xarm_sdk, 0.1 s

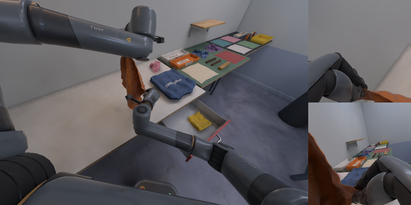R 574 121 1009, 71 44 -54, 65 -71 28, 0, tips 16 38 125, 24 51 125, 6 52 126, -13 48 121. L 615 221 1218, 15 43 -89, -78 -50 -37, 0, tips 14 -45 123, 24 -51 125, 6 -52 124, -13 -48 121. Base. Head 9 49. Camera 128 12 1437, 65 10 -75, 15 -99 0
right.set_servo_cartesian([574.1, 121.4, 1008.9, 152.9, -52.3, 64.6])
right.set_gripper_position(0)
right.move_thumb(15.5, 37.5, 124.7)
right.move_index(23.8, 50.9, 125.1)
right.move_middle(5.6, 51.9, 126.0)
right.move_ring(-12.6, 47.9, 121.2)
left.set_servo_cartesian([614.8, 221.3, 1218.3, -157.2, 15.3, -51.0])
left.set_gripper_position(0)
left.move_thumb(14.4, -44.7, 122.8)
left.move_index(23.8, -51.0, 125.1)
left.move_middle(5.6, -52.1, 124.5)
left.move_ring(-12.6, -47.7, 121.2)
base.move(0.0, 0.0, 0.0)
head.move(8.6, 48.6)

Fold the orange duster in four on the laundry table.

right.set_servo_cartesian([563.2, 109.8, 1018.9, 154.7, -48.6, 65.7])
right.move_thumb(23.0, 79.9, 102.0)
right.move_index(21.8, 25.5, 111.8)
right.move_middle(5.6, 37.6, 118.0)
right.move_ring(-13.1, 47.8, 121.2)
left.set_servo_cartesian([614.3, 224.2, 1217.8, -158.3, 13.1, -58.8])
left.move_thumb(22.9, -80.3, 102.3)
left.move_index(21.8, -26.5, 112.9)
left.move_middle(5.6, -40.2, 118.0)
left.move_ring(-12.7, -48.5, 121.2)
base.move(-0.1, 0.0, 0.0)
